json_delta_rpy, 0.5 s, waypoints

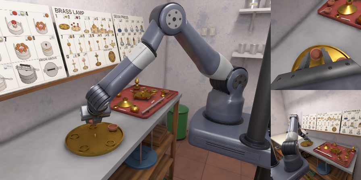R 532 306 55, 58 -41 -70, -59 -81 -1, 40. Base. Camera 1 829 427, 49 -81 -31, -85 -52 0

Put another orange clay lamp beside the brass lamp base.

{"arm": {"position": {"x": 12.7, "y": -8.3, "z": -20.7}, "grip": 0.33}}
